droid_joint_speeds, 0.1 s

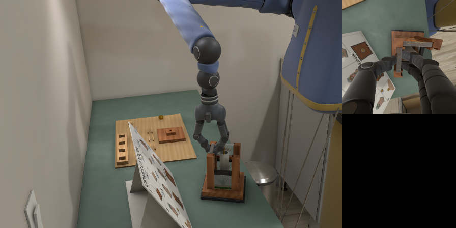R joints 101 4 -112 117 -64 2 39, 517 142 181, -3 1 -100, -95 30 4, 7, tips 0 -15 177, 15 14 178, -15 15 178. Torso joints 875. Base. Camera 707 1293 850, -4 -91 -41, -100 7 -6

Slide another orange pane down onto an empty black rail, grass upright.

[-0.02, 0.00, -0.01, -0.01, 0.01, -0.02, -0.01, 1.00, 0.000, 0.000, 0.000, 0.000, 0.000, 0.000, 0.000, 0.000, 0.000, 0.000, 0.000, 0.000, 0.00]
